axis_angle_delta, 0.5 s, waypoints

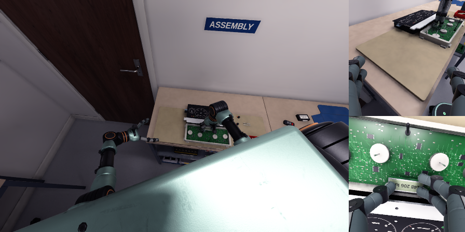R 376 -350 47, 1 -1 -100, 28 96 -1, 34, tips 0 -27 145, 12 26 147, -12 23 145. L 476 -3 79, 15 -89 -42, -99 -16 0, 126, tips 0 75 145, 12 -74 147, -12 -74 147. Base. Head -20 60. Camera 111 -21 829, 47 -17 -86, -34 -94 0

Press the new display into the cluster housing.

right position: 0.4 -0.3 0.4; rotation: 0.55 0.21 0.81 1.2; gripper: 4.3; thumb: 0.0 -0.3 0.2; index: 0.0 0.0 0.0; middle: 0.0 1.1 0.4
left position: 0.2 -0.2 -0.1; rotation: 0.82 0.57 -0.01 0.2; thumb: 0.0 0.0 0.0
base: 0.0 0.0 0.0
head: 0.1 0.0
